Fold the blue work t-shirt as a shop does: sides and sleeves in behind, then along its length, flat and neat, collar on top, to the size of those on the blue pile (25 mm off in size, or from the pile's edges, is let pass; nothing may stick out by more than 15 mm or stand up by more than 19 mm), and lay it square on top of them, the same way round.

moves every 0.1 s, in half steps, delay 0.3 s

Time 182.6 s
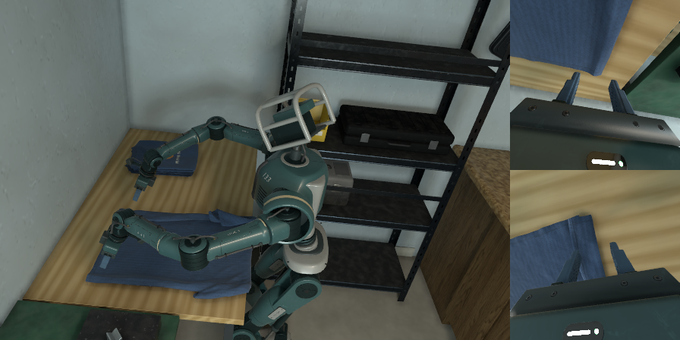C534 R397782610463593503506500600052e479714649 L393784516463593502494500400053e475723472

B506500500
B506500500
B505500500
B504500500
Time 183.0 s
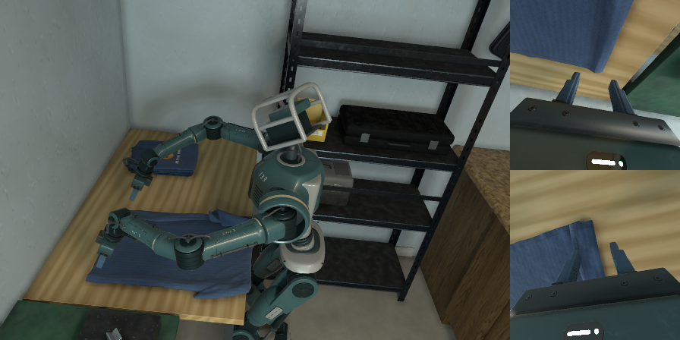C534 R394782610463593503506500600052e476714649 L390783516463593502494500400053e472723472

B503500500
hold
hold
hold
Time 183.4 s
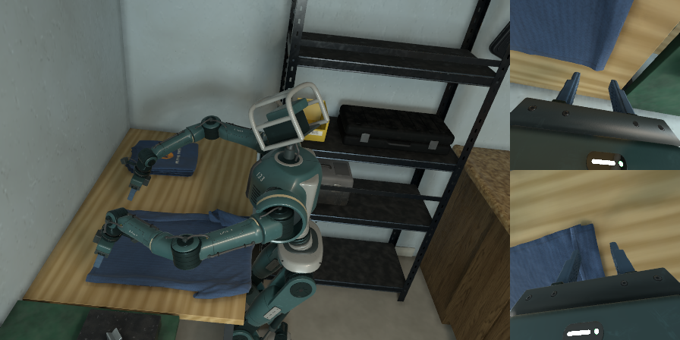C534 R392782611463593503506500600052e474714649 L389784516463593502494500400053e471723472

B502500500
B503500500
B504500500
B504500500
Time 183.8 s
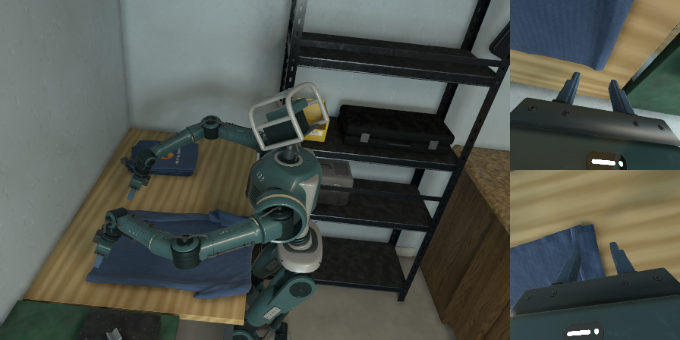C534 R392782611463593503506500600052e474714649 L388783516463593502494500400053e470723472

B505500500
B505500500
B505500500
B505500500
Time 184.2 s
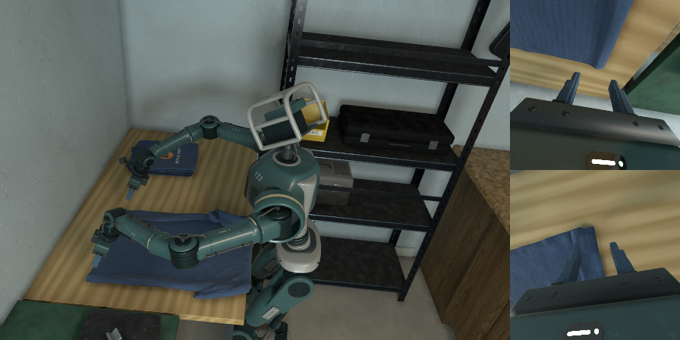C534 R390782611463593503506500600052e472714649 L387783516463593502494500400053e468723472

B504500500
B504499500
hold
B502500500
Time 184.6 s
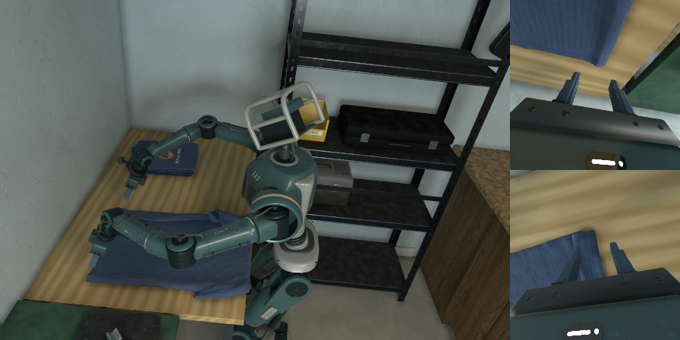C534 R388782611463593503506500600052e470714649 L384784516463593502494500400053e466723473

hold
hold
hold
hold
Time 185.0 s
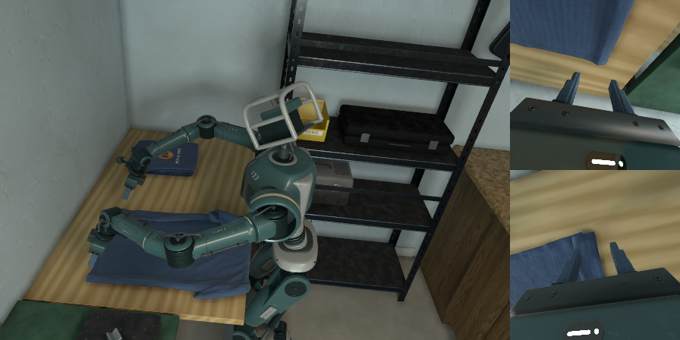C534 R387782611463593503506500600052e469714650 L384784516463593502494500400053e465723473

R503510497 L503510497
R505522494 L507522495500500500496
R506534490 L511534493
R508540488500500500497 L513542490500500500496
R510548485 L515550486
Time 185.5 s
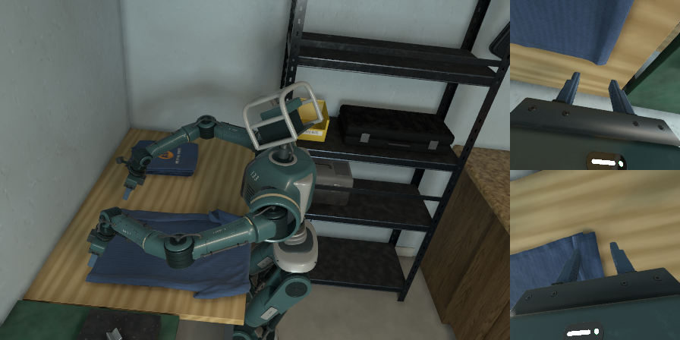C534 R388783611463593503506500600052e469715649 L384785516463593502494500400052e466724472

R510548485 L515552489
R509544489 L512546492
R507534492 L508536494
R504530493 L505530494
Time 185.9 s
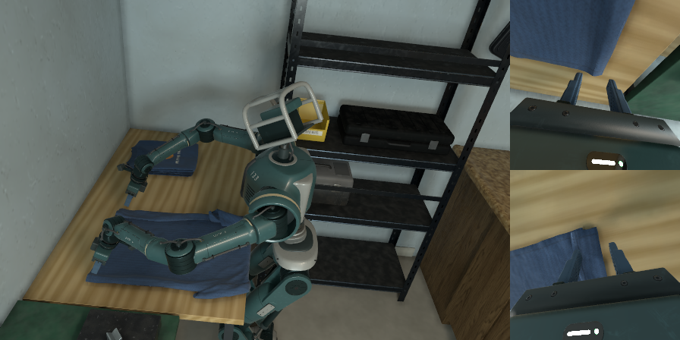C534 R390793607463593502506500600049e469719648 L387795514463593502494500400045e468728470

R502526494 L504530495
R503522497 L504524498
R501514498 L502516501
R500510500 L500510500
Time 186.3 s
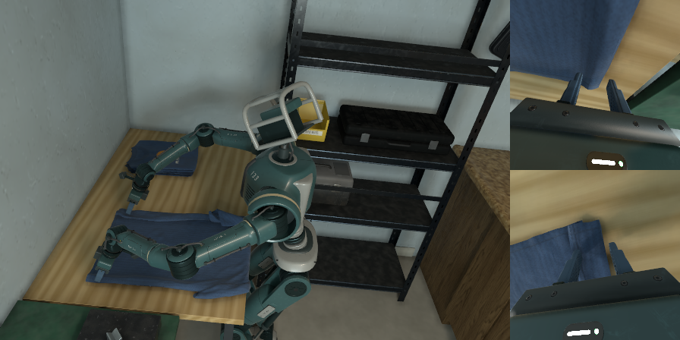C534 R391800606463593502506500600049e468723646 L389802513463593502494500400045e469731470

R500510500 L500510500
R500508500 L500508500
R502506501
R502508501e498494496 L500504500
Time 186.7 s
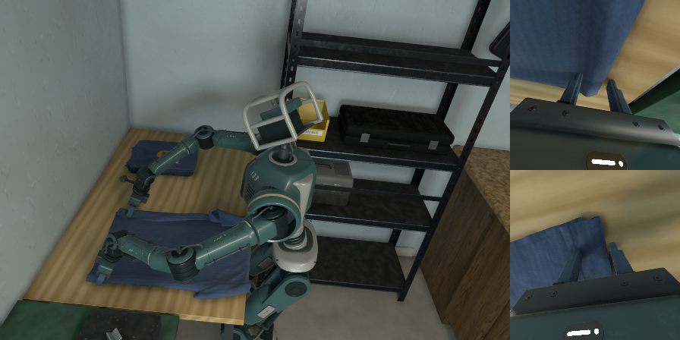C534 R391802606463593502506500600049e468725646 L389805513463593502494500400045e469733470

Re497494495
hold
hold
hold
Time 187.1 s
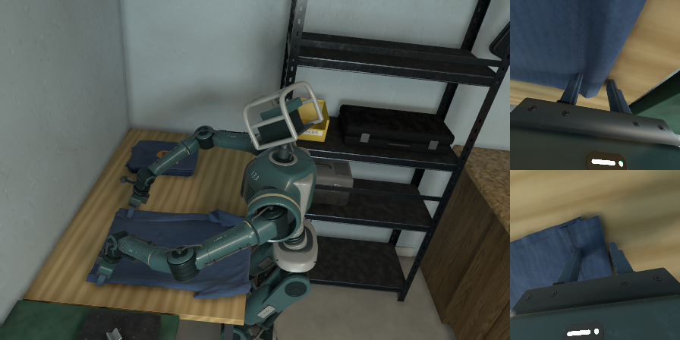C534 R391803606462593502506500600049e468724645 L389805513463593503494500400045e469733470

hold
R500502500
R500496503501500498494 L500504500500500500494
R500496506 L499504504
R501498508500500500489 L501504508497500500491
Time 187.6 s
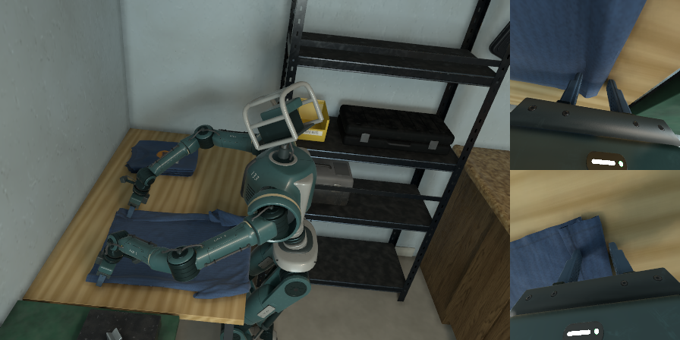C534 R391802606463593502506500600049e468723645 L389805513462593503494500400045e469733470

R501500511 L501504508
R500500513500500500494 L501504508498500499494
R499500510 L502504510
R499500507500500500494 L502504507500500500494
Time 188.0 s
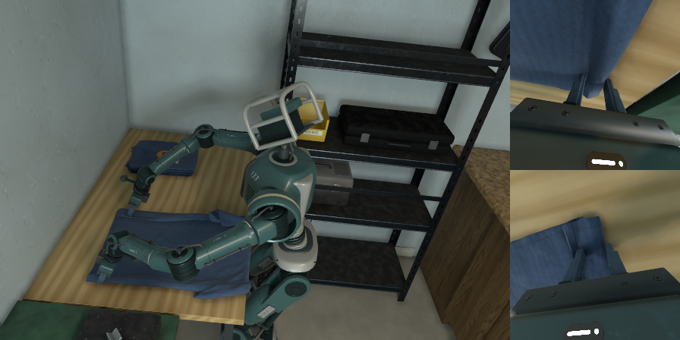C534 R391802608463593502506500600033e468723647 L389805514462593502494500400029e468733471

R500500506 L501504508
R499500507500500500492 L500504506500500500495
R499500507 L501504508
R501500508500500500495 L500504506500500500494
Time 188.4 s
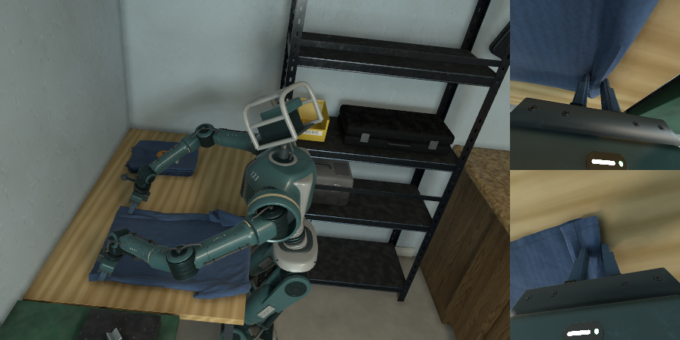C534 R391802609463593502506500600025e469723648 L389805515462593502494500400021e468733471

R502500507 L501504508
R499500507500500500495 L500504506498500499497
R499502504 L500504506
R500502503500500500503 L500504503500500500503
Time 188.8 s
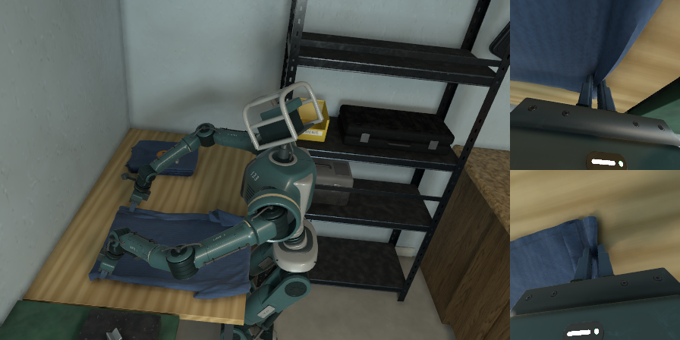C534 R391802611463593502506500600008e469723649 L389805517462592502494500400006e468733472

hold
hold
L500504503501500498497
R499500502500500500495
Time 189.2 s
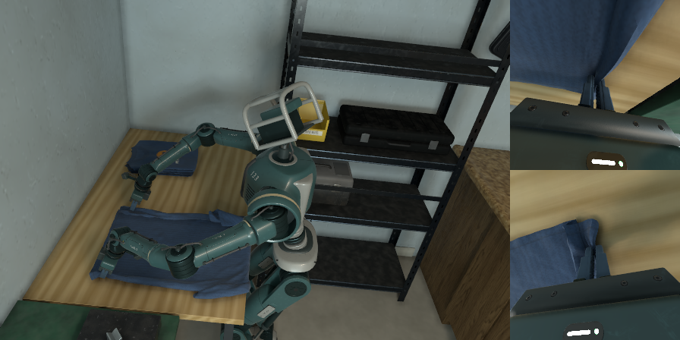C534 R392802611462593502506500600005e470723650 L389805517462592502494500400006e467733473

hold
L500504500
hold
hold
hold
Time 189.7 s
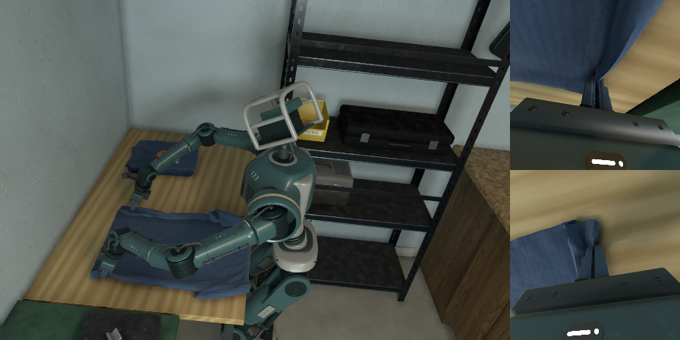C534 R391802612462593502506500600002e470723650 L389805518462593502494500400003e467733473

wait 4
R497500500 L499500502
R494498500 L496498502499500502500
R489496501500500503500 L489494504499500504500
R486496501500500506500 L483490504500500506500
R479496503501500508500 L476490503501500508500
R472498505501500511500 L470494504501500511500e494494510
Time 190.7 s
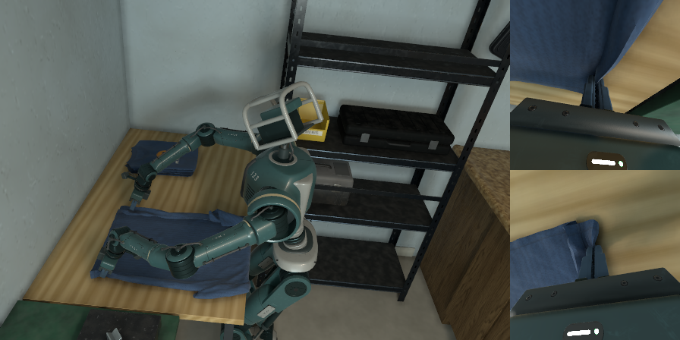C534 R390801612462592502506500600002e469723649 L388805518461592502494499400003e467733473

R468498507502500513500 L469498505501500511500
R468500507502500513500 L466498505502500513500
R468498507501500514500 L466500505501500514500
R468500507500500516500 L465500504500500516500
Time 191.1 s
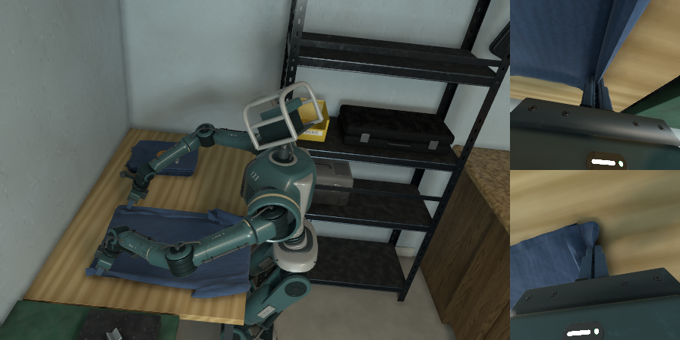C534 R386801612456590502506500600002e469724648 L384804519456590502494500400003e466732475

R466500505500500516500 L465500507501500514500
R466502505501500514500 L465500507501500514500
R468500507501500514500 L464500506501500514500
R469500508502500513500 L465500504501500514500
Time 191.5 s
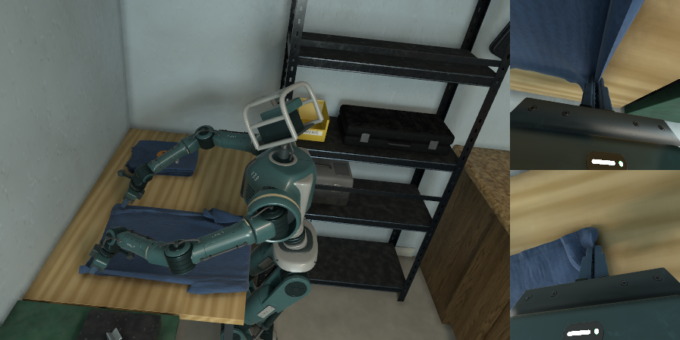C534 R379800614447584503506500600002e469726646 L376803520447585503494500400003e465734479

R471502506502500513500 L469500505500500513500
R475502505501500511500 L472500502500500513500
R479502506501500508500 L475500502499500510500
R484502507500500506500 L482500500499498507500
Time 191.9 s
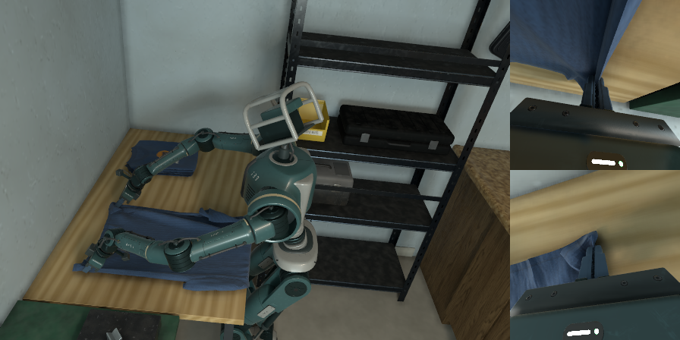C534 R374800615440580504506500600002e468728644 L371803521441580504494500400003e464736482

R489502504502500504500
hold
L494502498
hold
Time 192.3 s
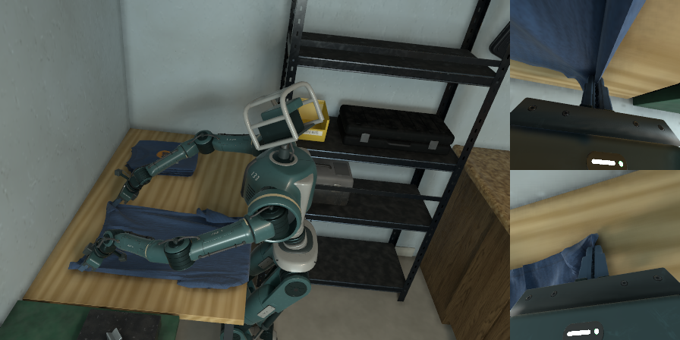C534 R370800615436577504506500600002e468729643 L368803522436577504494500400003e464737484

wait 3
L494500498
R495496503 L494496498500500503500
R496488505500502503500 L495488496
R498478506 L497478497500500503500
R499472507500500506500e501472517 L498468496500500506500
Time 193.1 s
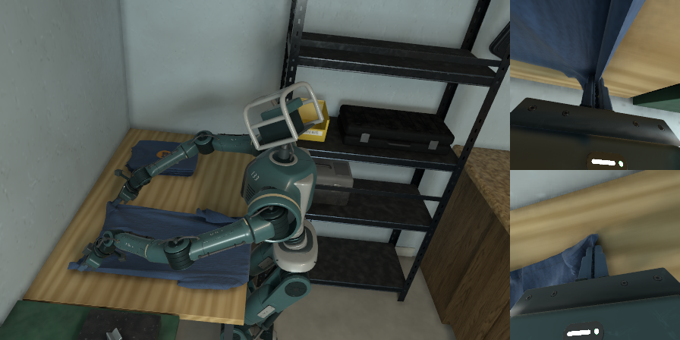C534 R371800615436577504506500600002e468729643 L368803522436577504494500400003e464736484

R499462507502500507500e503468521 L500460497499500507500
R502458507502500507500e506466524 L500454497499500507500
R503452508500500506500e508468528 L500448497499498507500
R505450507499500507500 L503446497502498507500
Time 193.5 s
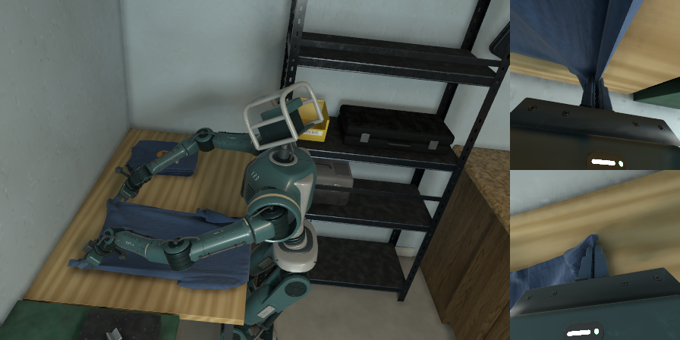C534 R371795616434575504506500600002e468724646 L368798522434575504493500400003e464734480

R506450508502502507500 L505448497502500507500
R506448508502502507500 L505446497501500508500
R508448507500500506500 L505448497
R508448507500500506500 L508450497500498506500
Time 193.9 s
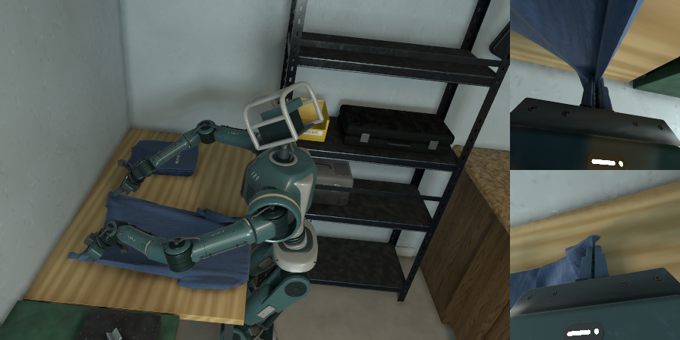C534 R373785616431572504506501600002e470718652 L370787522431572505494500400003e466729475

R509448505502500507500 L510448498500500506500
R510448506502500507500 L508448497499500507500
R510448506500500506500 L510448498
R512450505499502504500 L511450496500498506500
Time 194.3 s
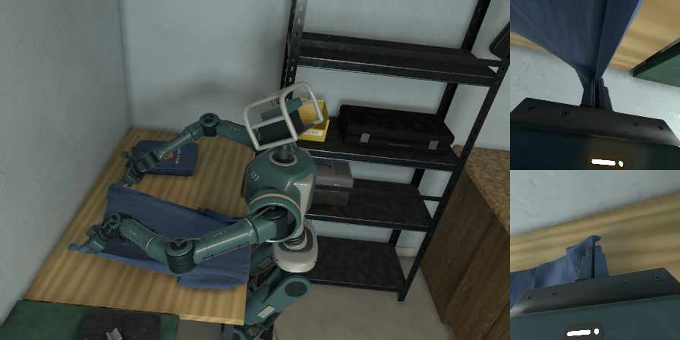C534 R375774617428569504506500600002e473712657 L372777522428569505494500400003e467725470

R513450503500502506500 L513452498500498506500e509476484
R513454503 L511454496e509476484
R512460505500500503500 L511458499500500503500e505476488
R510470503500500503500 L511468496500500503500e506484487
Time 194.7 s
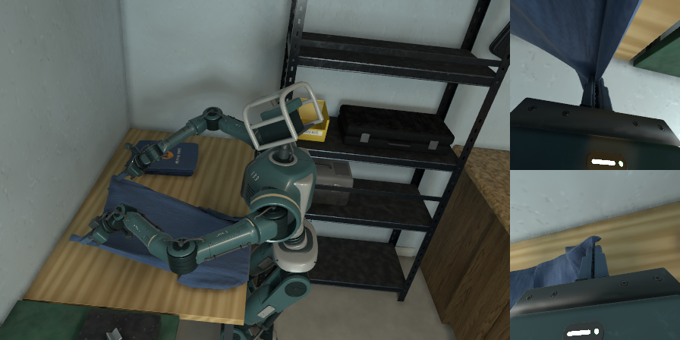C534 R379762618425566504506500600002e476706662 L375765522425566505494500400003e469721466

R509470502e509480508 L508472497e508488491
R507480501e505484504 L507482498
L503490500
hold
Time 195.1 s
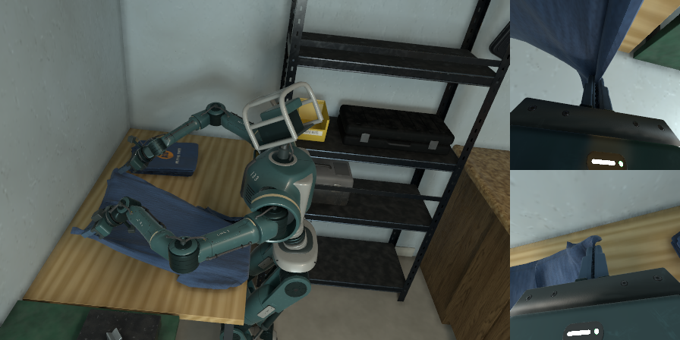C534 R381756619423564504506500600002e478703664 L377759522424564505494500400003e470718464

hold
L498500499499500502500
hold
hold
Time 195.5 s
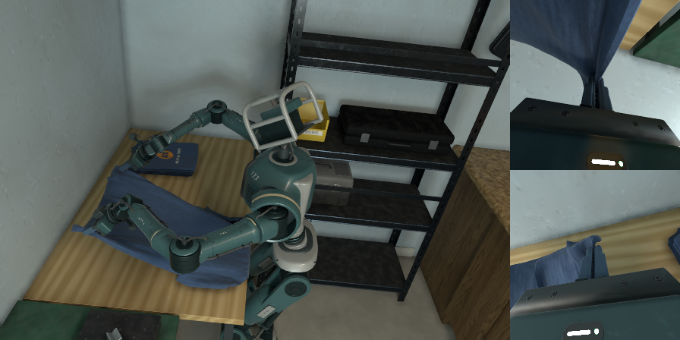C534 R381754619423564505506500600002e479702665 L378757522424565505494500400003e470717464

hold
hold
hold
hold
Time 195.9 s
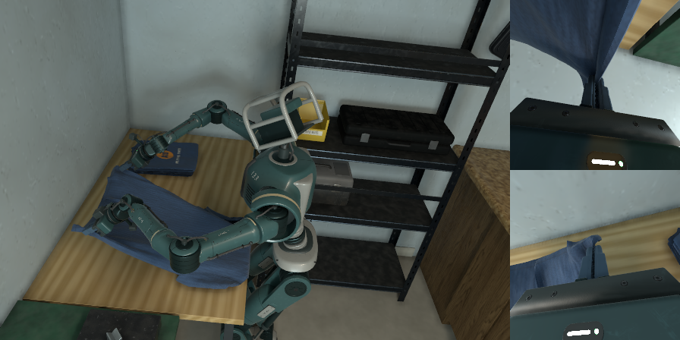C534 R382754619423564505506500600002e479702665 L378757522423564505494500400003e470717464

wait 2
R497498500 L496498499
R494496500 L492496501
R489494501500500503500 L489494501
R485492503 L486492501500500503500
R482492503500500503500 L485490503
R480490502500500503500 L480490502500500503500
R477490502500500503500 L477490502500500503500
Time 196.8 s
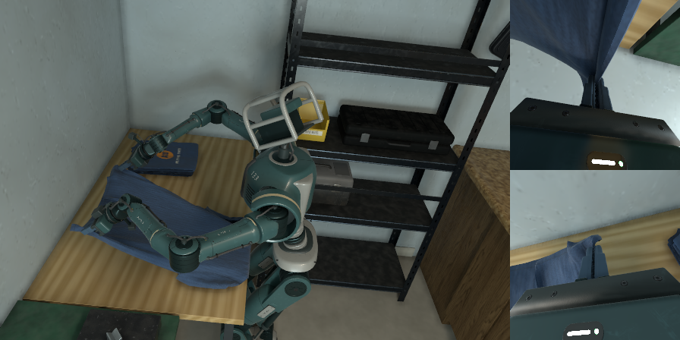C534 R380753619423563505506500600002e478702664 L376756522423564505494500400003e470717465

R477488502502500504500 L477488502
R479488503 L477486502499500504500
R479490503500500503500 L479488500500500506500
R479490503500500503500 L482490500
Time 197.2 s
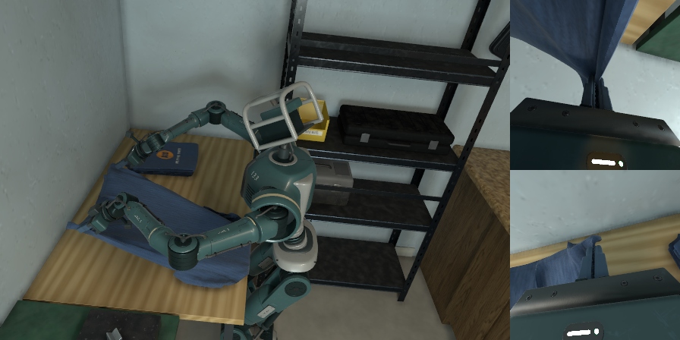C534 R376750619422562505506500600002e477702662 L372753522422563505494500400003e468716467

R482492503 L483492501
R485494503500500503500 L486494501
R489496504 L489496501500498503500
hold
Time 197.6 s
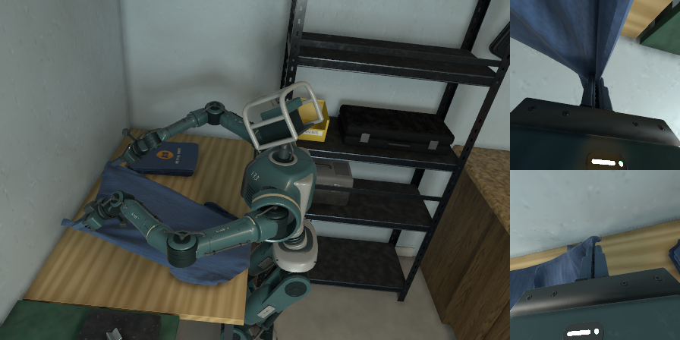C534 R373748619421561505506500600002e476702660 L369751523421561505494500400003e467716469

hold
hold
hold
hold
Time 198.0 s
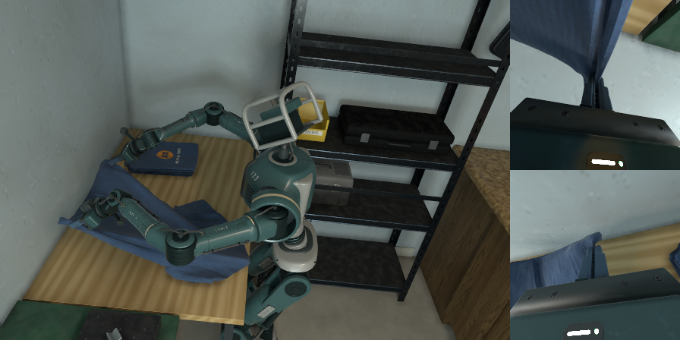C534 R371748620420560505506500600002e476702660 L367750523420560505494500400003e467716470

hold
hold
hold
hold
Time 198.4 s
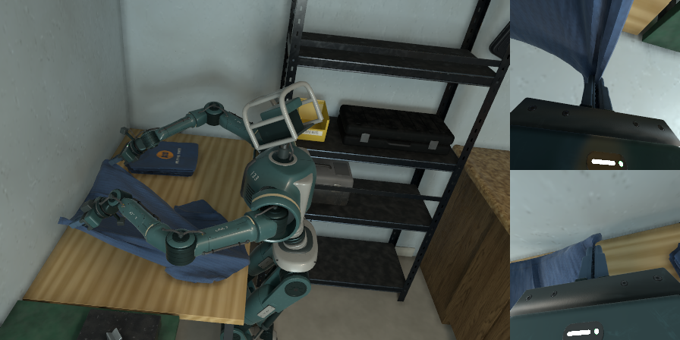C534 R371748620420560505506500600002e476702660 L367750523420560505494500400003e467716470

hold
hold
hold
hold
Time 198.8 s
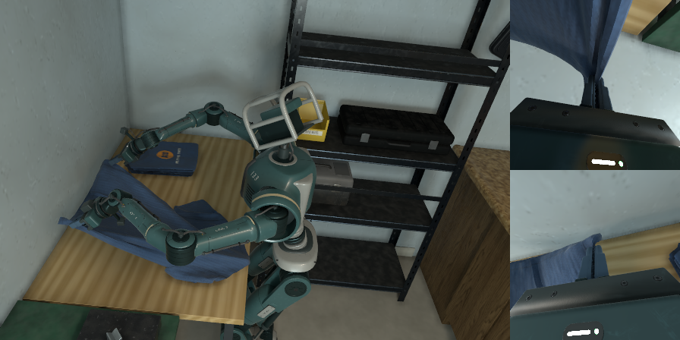C534 R371748620420560505506500600002e476702660 L367750523420560505494500400003e467716470

R498500499
hold
hold
hold
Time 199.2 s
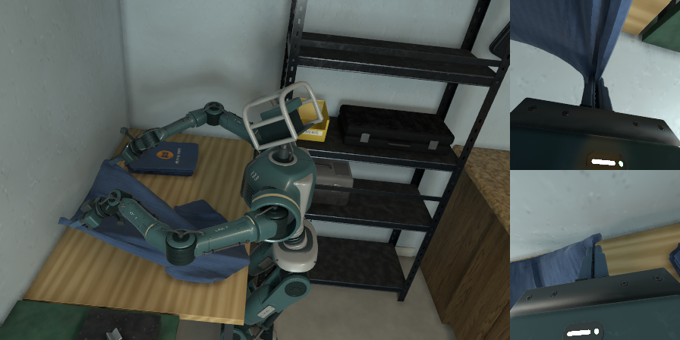C534 R371748620420560505506500600002e476702660 L367750523420560505494500400003e467716470

hold
hold
R499500502
hold
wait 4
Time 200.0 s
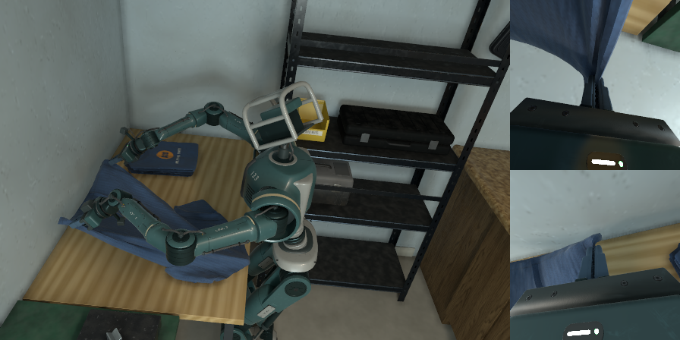C534 R371748620420560505506500600002e475702660 L367750523420560505494500400003e467716470

R499504502 L497504500
R498510506 L496510499
R494518510500500503500 L493518499
R492524512 L490524499
R491530513 L487528500
R490534515 L486532501
R490538515 L484536500499500502500
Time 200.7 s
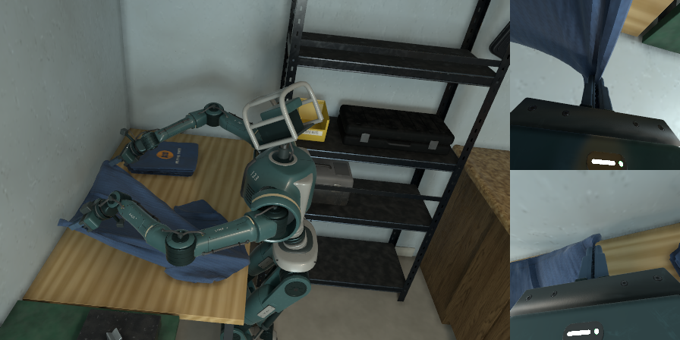C534 R370752621420560505506500600002e475704660 L366754523420560505494500400003e466717470

R490538515 L484540500
R490540515500500503500 L486542498500500503500
R488540514 L486540501
R490542512 L487542500500500503500
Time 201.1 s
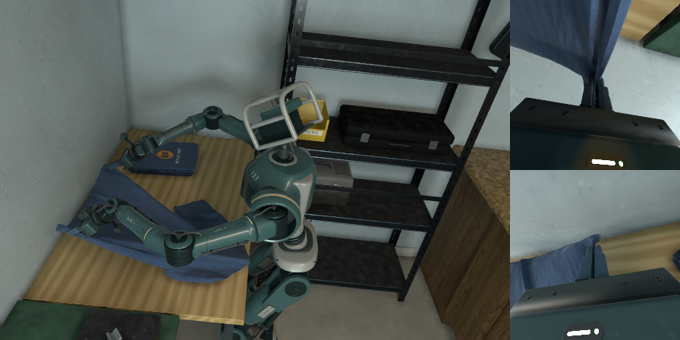C534 R368759624420560505506500600002e475708660 L363761523420560504494500400003e465721473

R489542509502500501500 L486542498
R489542509 L489544498500500503500
R491544511500502503500 L487542500
R489542509 L489544498
